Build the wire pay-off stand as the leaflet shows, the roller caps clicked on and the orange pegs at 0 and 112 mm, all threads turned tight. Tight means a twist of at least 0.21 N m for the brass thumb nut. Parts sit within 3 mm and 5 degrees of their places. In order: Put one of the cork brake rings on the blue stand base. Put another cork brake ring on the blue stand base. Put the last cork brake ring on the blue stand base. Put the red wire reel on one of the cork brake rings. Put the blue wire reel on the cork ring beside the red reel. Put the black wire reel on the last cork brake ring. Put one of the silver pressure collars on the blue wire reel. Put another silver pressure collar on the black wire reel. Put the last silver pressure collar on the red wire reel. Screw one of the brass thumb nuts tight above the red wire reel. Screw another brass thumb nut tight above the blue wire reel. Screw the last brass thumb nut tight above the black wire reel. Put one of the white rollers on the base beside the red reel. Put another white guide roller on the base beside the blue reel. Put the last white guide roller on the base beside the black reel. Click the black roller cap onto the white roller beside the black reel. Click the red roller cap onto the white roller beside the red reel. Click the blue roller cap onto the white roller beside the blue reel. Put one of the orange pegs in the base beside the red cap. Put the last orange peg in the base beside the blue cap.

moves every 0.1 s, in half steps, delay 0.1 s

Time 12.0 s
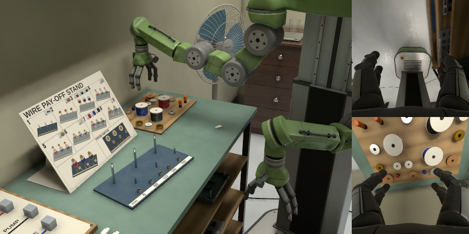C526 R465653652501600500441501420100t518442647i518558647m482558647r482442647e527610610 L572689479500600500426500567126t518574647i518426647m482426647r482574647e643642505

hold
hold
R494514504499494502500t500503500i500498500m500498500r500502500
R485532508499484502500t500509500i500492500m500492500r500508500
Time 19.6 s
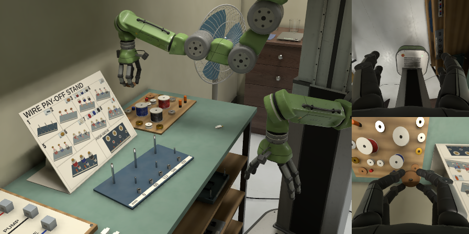C526 R453640620500600500461500408023t519482646i518521646m482521647r482480647e525595594 L572669479500600500426500567126t518574647i518426647m482426647r482574647e643622505

B501500500
B507502500
B516505500
B521507500
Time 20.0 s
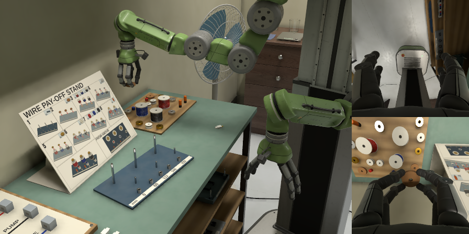C526 R453640619499600500461499408023t519482646i518521646m482521647r482480647e524595593 L571669478500600500426500567126t518574647i518426647m482426647r482574647e643622504

B516505500
hold
hold
hold
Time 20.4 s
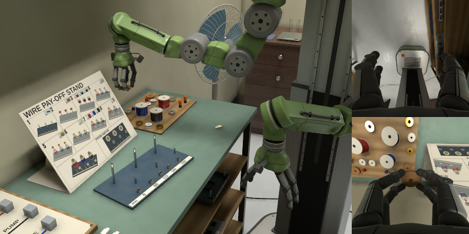C526 R450640611500600501461501408023t519482646i518521646m482521647r482480647e522595587 L568670471501600501426500567126t518574647i518426647m482426647r482574647e640621498

hold
hold
hold
hold
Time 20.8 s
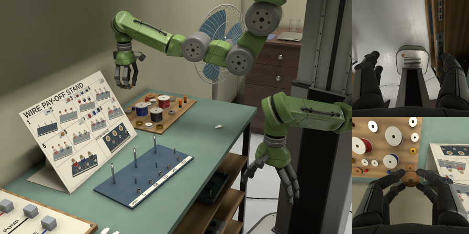C526 R451640614499600500461500408023t519482646i518521646m482521647r482480647e522595588 L569669473500600500426500567126t518574647i518426647m482426647r482574647e640622498

hold
hold
hold
R503500480
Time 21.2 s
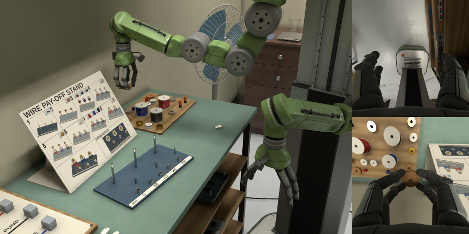C526 R450640613499600500461500408023t519482646i518521646m482521647r482480647e522595588 L569669472500600500426500567126t518574647i518426647m482426647r482574647e640622498

R501504452500502500500
R501508422500504500500
R502510401500506500500
R500512392498506499500
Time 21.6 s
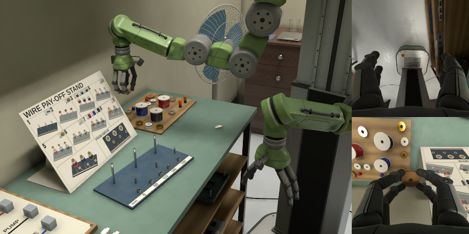C526 R450642601499600500459500409023t519482646i518521646m482521647r482480647e523596583 L569669472500600500426500567126t518574647i518426647m482426647r482574647e640622498

R500512392498506499500
R500512392498508499500
R500512392500508500500
R501512391500506500500
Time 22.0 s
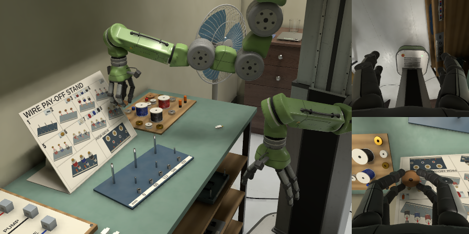C526 R450645577500600500454500411023t519482646i518521646m482521647r482480647e525597573 L569669472500600500426500567126t518574647i518426647m482426647r482574647e640622498

R501512391498506499500
R501510391498506499500
R501510391497506501500
R501512391497506501500e490502454
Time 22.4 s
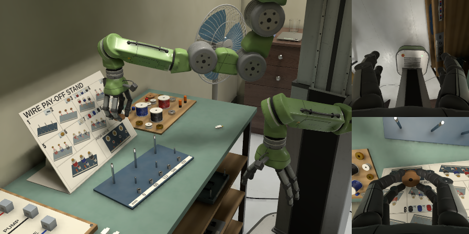C526 R449648553500600500450500413023t519482646i518521646m482521647r482480647e525597563 L569669472500600500426500567126t518574647i518426647m482426647r482574647e640622498

R501512391500506500500e486502453
R499510390500506500500
R501510391497506501500
R500512392497506501500
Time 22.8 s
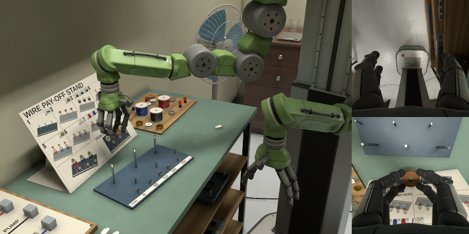C526 R449651526500600500446501416023t519482646i518521646m482521647r482480647e522596550 L569669472500600500426500567126t518574647i518426647m482426647r482574647e640622498

R502512395499506502500
R502510408499506502500
R501512429
R500518456497502501500
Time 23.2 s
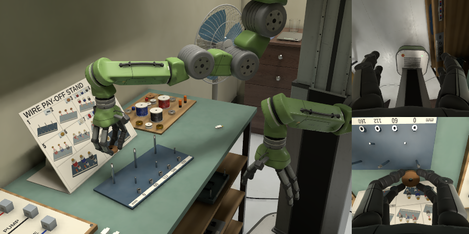C526 R449654508501600501442501418023t519482646i518521646m482521647r482480647e519594541 L569669472500600500426500567126t518574647i518426647m482426647r482574647e640622498

R501522484
R503514497
hold
R502498501
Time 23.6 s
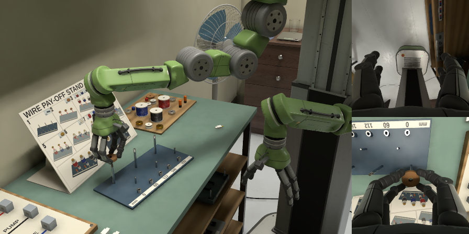C526 R448658504500600500442500419023t519482646i518521646m482521647r482480647e518594538 L569669472500600500426500567126t518574647i518426647m482426647r482574647e640622498

L503500499
hold
hold
hold
R505502497
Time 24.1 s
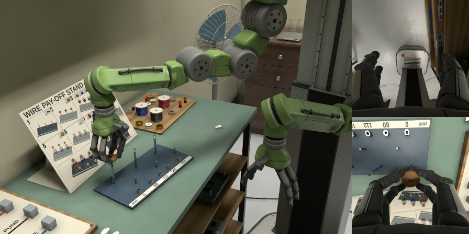C526 R448658504500600500442500419023t519482646i518521646m482521647r482480647e518595538 L569669472500600500426500567126t518574647i518426647m482426647r482574647e640622498

R506508494i501498499m501496498r501504498
R506512494
R505514497
R504514501
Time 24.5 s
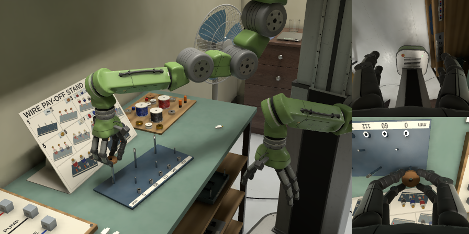C526 R449660503500600500442500419023t519482646i518521646m482521646r482481646e518595538 L569669472500600500426500567126t518574647i518426647m482426647r482574647e640622498

R502512501i501497499m501496499r501503499
R502514501
R504520501
R504534501
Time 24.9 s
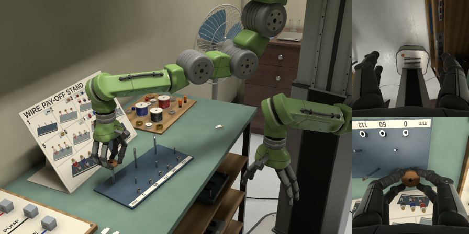C526 R449663503500600500442500419023t519482646i518521646m482521646r482481646e518597538 L569669472500600500426500567126t518574647i518426647m482426647r482574647e640622498

R502546501
R502560501
R502564501i501497499m501496499r501503499
R502548501i501497499m501496499r501503499
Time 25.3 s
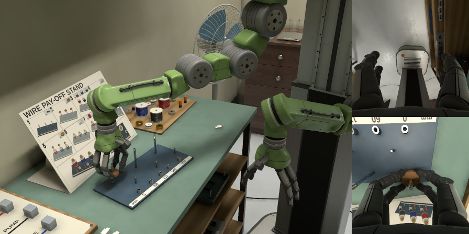C526 R449673503501600500442500419023t519482646i518521646m482521646r482481646e517601538 L569669472500600500426500567126t518574647i518426647m482426647r482574647e640622498

R504526501i501497499m501496499r501503499
R504508501i501497500m501496499r501504499
Ri501497500m501496499r501504499
Ri501497499m501496499r501503499
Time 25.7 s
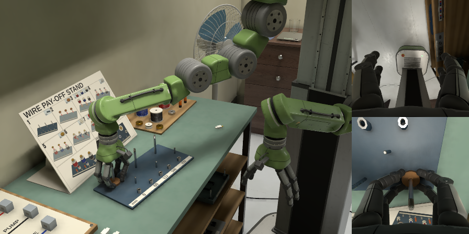C526 R449681503500600500442500419023t519482646i518521646m482521646r482481646e517604537 L569669472500600500426500567126t518574647i518426647m482426647r482574647e640622498

Ri501497499m501496499r501503499
Ri501498499m501497499r501502499
Rt500501500i500499500m500499500r500501500
R503498499t500499500i500501500m500501500r500499500
Rt500498500i500501500m500501500
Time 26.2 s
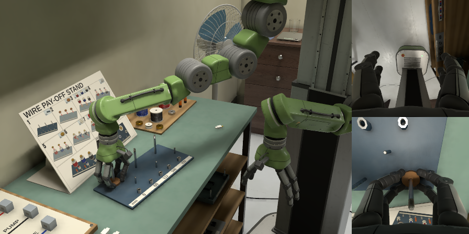C526 R449681503500600500442500419023t519482646i518521646m482521646r482480646e517604537 L569669472500600500426500567126t518574647i518426647m482426647r482574647e640622498

Rt500498500i500502500m500502500r500498500
Rt500497500i500503500m500503500r500497500
Rt500492500i500506500m500506500r500494500
Rt500491500m500506500
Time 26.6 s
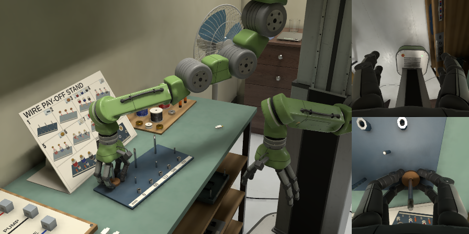C526 R449681503500600500442500419028t519479646i518523646m482524646r482478646e517604537 L569669472500600500426500567126t518574647i518426647m482426647r482574647e640622498

Rt500492500
Rt500498500
Ri500500501m500499501r500499501
R502492501t500506499i500493499m500493499r500507499
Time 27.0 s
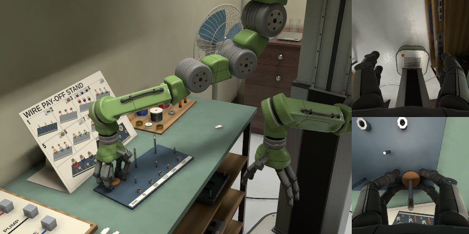C526 R449681503500600500442500419040t519471646i518528646m482529646r482473646e517604537 L569669472500600500426500567126t518574647i518426647m482426647r482574647e640622498

R504484501t500512497i500482495m500482495r500517495
R504460501t500500501i500501500m500500501r500499500
R502436501m500505502
R502426501t500494502
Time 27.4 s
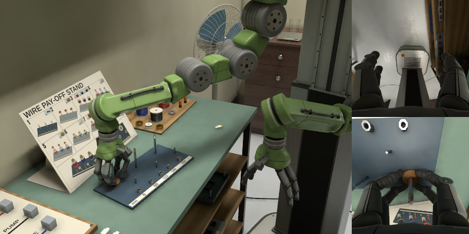C526 R449677503500600500442500419022t519479645i518517644m482518644r482483644e518603538 L569669472500600500426500567126t518574647i518426647m482426647r482574647e640622498

R504428501
R504444501m500502500
R502464501
R502482501
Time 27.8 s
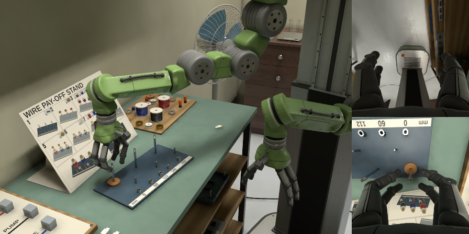C526 R449662503500600500442500419038t519473647i518527646m482527647r482473646e518596538 L569669472500600500426500567126t518574647i518426647m482426647r482574647e640622498

hold
hold
R504496499 L502498501
R504486499e499490497 L502488501e498490499
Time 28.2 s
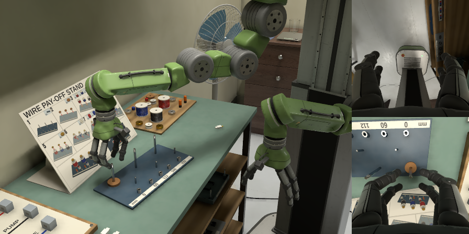C526 R449661503500600500442500419038t519473647i518527646m482527647r482473646e518595538 L569669472500600500426500567126t518574647i518426647m482426647r482574647e640622498

R502472501e499474497 L502472501e498472499
R502458501e499460497 L504460501e498460499
R504456501e499456497 L504456501e498458499
R504464501e499462497 L504464501e498464499
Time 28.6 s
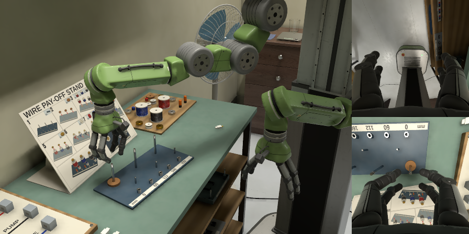C526 R449654503500600500442500419038t519473647i518527646m482527647r482473646e518590538 L569663472500600500426500567126t518574647i518426647m482426647r482574647e640617498

R502480501e499478497 L503480499
hold
hold
hold
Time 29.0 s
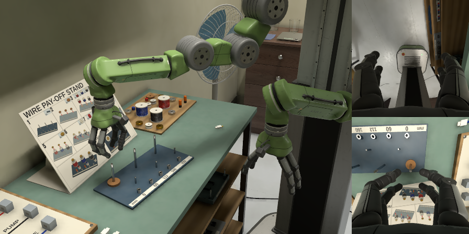C526 R449651503500600500442500419038t519473647i518527646m482527647r482473646e518585538 L569659472500600500426500567126t518574647i518426647m482426647r482574647e640612498

hold
R504492520502498501500e503510509
R504488544502496501500e508520522
R502484570500494500500e511522537
